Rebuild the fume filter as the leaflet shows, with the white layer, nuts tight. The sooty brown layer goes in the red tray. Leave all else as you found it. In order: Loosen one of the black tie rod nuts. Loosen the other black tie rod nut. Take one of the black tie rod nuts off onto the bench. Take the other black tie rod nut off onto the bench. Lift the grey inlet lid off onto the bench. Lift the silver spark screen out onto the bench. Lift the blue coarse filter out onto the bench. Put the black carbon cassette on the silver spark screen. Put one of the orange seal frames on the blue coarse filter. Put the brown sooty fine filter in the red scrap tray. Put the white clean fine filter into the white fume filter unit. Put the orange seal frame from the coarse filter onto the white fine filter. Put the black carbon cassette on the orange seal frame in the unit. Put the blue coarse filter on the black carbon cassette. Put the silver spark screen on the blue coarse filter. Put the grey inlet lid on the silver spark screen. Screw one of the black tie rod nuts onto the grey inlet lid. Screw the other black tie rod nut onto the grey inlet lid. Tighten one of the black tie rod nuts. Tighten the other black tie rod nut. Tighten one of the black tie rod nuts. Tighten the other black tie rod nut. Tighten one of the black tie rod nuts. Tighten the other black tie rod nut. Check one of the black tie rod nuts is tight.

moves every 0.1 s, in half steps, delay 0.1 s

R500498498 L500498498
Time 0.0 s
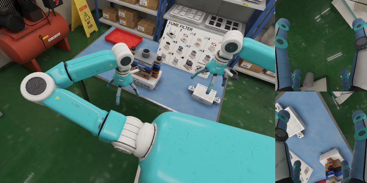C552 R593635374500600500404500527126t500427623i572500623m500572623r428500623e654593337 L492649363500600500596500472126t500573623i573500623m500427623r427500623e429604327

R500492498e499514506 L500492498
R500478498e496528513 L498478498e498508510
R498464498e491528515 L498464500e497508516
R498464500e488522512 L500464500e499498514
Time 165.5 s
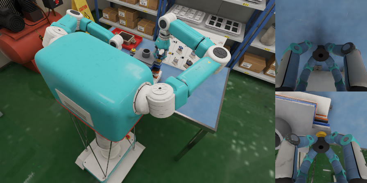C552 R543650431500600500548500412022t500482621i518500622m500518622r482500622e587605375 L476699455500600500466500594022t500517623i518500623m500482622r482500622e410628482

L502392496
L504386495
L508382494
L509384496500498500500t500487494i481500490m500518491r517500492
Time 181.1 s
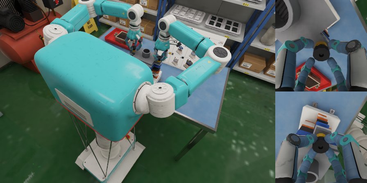C552 R543652431500600500414500449023t500482623i517500622m500518623r481500622e587604375 L503653452500600500471500404039t500526623i526500623m500473623r474500623e437608480

R499496498500622500500 L499498498500376500500
R499496498500622500500e501488497 L499498498500378500500
R501496497500622500500 L499496498500378500500
R501496497498622501500 L499496498500378500500
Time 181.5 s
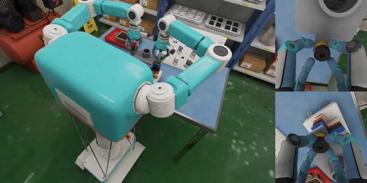C552 R542652431500600500407500536023t500482623i517500622m500518623r481500622e587602375 L503653452500600500557500418040t500527623i526500623m500473623r474500623e437607480

R501496497498622501500t500513494i483501491m500481490r517501491 L499496498500378500500
R501496497500622500500t500514493i480501489m500479488r519501490 L498498497500378500500
R501496497500622500500t500516491i478501487m500477486r521501488e501488497 L499496496500378500500
R501496497500622500500t500516492r521501489 L501496497501380502500
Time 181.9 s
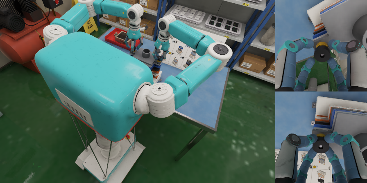C552 R542652431500600500469500595022t500482623i517500622m500518622r482500622e587601375 L503653452500600500600500494040t500527623i526500623m500473623r474500623e436606480

R501496497500622500500i478501488m500477487r521501489 L499498498501378502500
R501496497500622500500i478501488r521501489 L499498498500378500500
R499496496500622500500e499488498 L499496498500378500500
R499496496500622500500 L501496497500378500500
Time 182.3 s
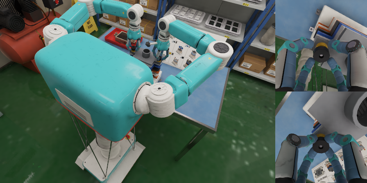C552 R543652431500600500555500583022t500482623i517500622m500517622r482500622e587599375 L503653452500600500567500574040t500527623i526500623m500473623r474500623e436605480

R499496496500622500500i478501488r520501489 L499498496500380500500
R499496496501622502500i478501487r520501489 L498496497500378500500
R498496497500622500500t500509496i487501494m500487494r512501495e499482496 L499496498500378500500t500495500i495500500m500505500r505500500
R498496497500622500500t500501500i499500500m500499500r501500500 L499496498500378500500
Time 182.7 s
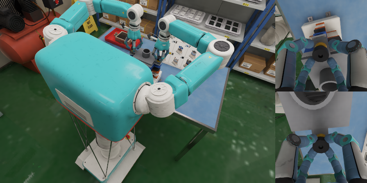C552 R543652431500600500600500509022t500482623i517500622m500517622r482500622e587597374 L503653452500600500484500599040t500527623i526500623m500473623r474500623e436604480

R498496497500600500500t500499500i501500500m500501500r499500500 L499498498500400500500t500495500i494500500m500506500r505500500
R498496497500552500500t500498500i502500500m500502500r498500500 L499498498500448500500t500495500i494500500m500506500r505500500
Rt500497499i503500499m500503499r497500499 Lt500499500i498500500m500502500r501500500
R499498498500502500500t500494500i506500500m500506500r494500500 L499496498500498500500t500496498i493500497m500507497r506500497
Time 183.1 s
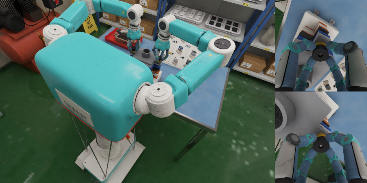C552 R543652431500600500583500445026t500480623i520500623m500519623r480500623e586594374 L503653452500600500426500567029t500521623i521500624m500479624r479500623e436602480

Ri506500500m500506500 Lt500492496i485500493m500514493r513500494
Lt500491496i485500493m500515493r513500494
R499496498500478500500r498500501 L499496498500522500500t500490495i483500491m500517491r515500493
R499496498502434499500t500499500r498500501 L499496498500566500500r514500493
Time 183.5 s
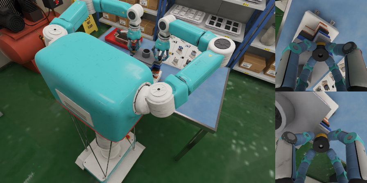C552 R543652431500600500583500444037t500474623i526500623m500525623r475500622e586594374 L503653452500600500425500567025t500519622i520500623m500480623r482500622e436602480

R499498498502402499500m500501500 L499496498500600500500t500491496m500516492e500500500
R499498498500390500500 L499496498500610500500
R499496498500388500500 L499496498502612499500i484500492
R499496498500386500500e499506503 L499496498502614499500
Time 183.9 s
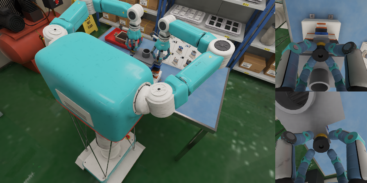C552 R543652431500600500600500502040t500473623i527500623m500526623r473500623e587596374 L503653452500600500478500598024t500518622i520500623m500480623r482500622e436603480

R499498498501386497500 L497496499500614500500
R499498498502386499500 L497496499500614500500
R496498498500388500500 L497496499500612500500t500490495i482500491m500518491r516500492
R499498498499388498500 L497496499500612500500t500488494i480500489m500521489r519500490
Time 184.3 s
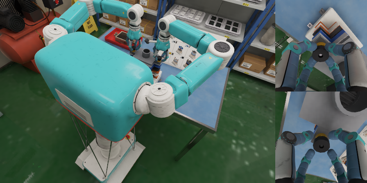C552 R543652431500600500565500576040t500473623i527500623m500526623r473500623e587598374 L503653452500600500558500582024t500518622i519500623m500480623r482500622e436604480

R497496499499388498500 L497496499500612500500t500487492i478500487m500523487r521500488
R497496499500388500500e502506499 L497496499502614499500t500487493
R499498498500386500500 L497496499502614499500i478500488
R499498498500386500500 L498496501500614500500i479500488m500522488
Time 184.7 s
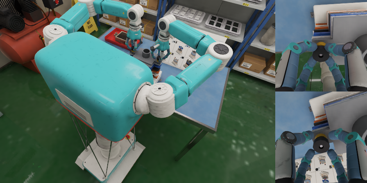C552 R543652431500600500488500599040t500473623i527500623m500526623r473500623e587600375 L503653451500600500599500513023t500518622i519500622m500481622r482500622e436606480

R499498498500388500500 L498496501500612500500
R499496498502386499500e502504499 L498496501500612500500
R499498498502386499500 L498496501502614499500
R499498498502388499500 L498496501502614499500
